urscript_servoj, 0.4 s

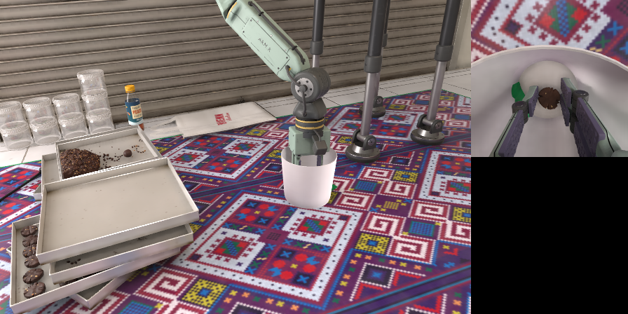R joints -3 52 -138 86 38 -49 -132, 372 283 40, 3 6 -100, 98 -19 2, 33. Torso joints 356. Camera 761 952 506, -27 -85 -45, -94 33 -5
servoj([-0.0479, 0.9079, -2.4151, 1.5028, 0.6565, -0.8559, -2.3028])
rq_move(184)
set_torso([0.356])

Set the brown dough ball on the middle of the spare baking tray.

servoj([-0.0552, 0.9043, -2.4117, 1.4968, 0.6577, -0.8625, -2.3018])
rq_move(152)
